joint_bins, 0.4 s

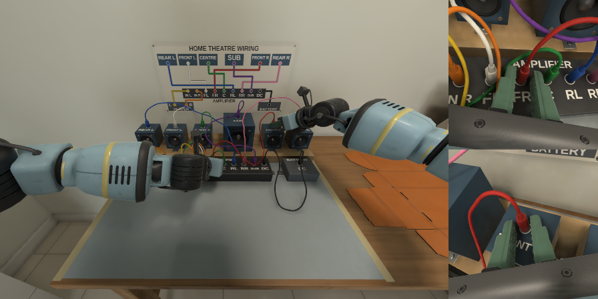R joints 125 35 -93 66 -87 32 -1, 796 -199 129, 71 43 -55, 52 -86 0, 19. L joints 127 25 -106 102 -149 60 89, 655 40 59, 80 -20 -56, -23 -97 2, 19. Torso joints 313. Base. Head 0 37. Camera 230 0 428, 80 0 -60, 0 -100 0

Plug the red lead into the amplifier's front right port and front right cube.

135 145 125 154 118 130 144 43 130 131 129 136 128 133 129 43 128 128 128 128 128 128
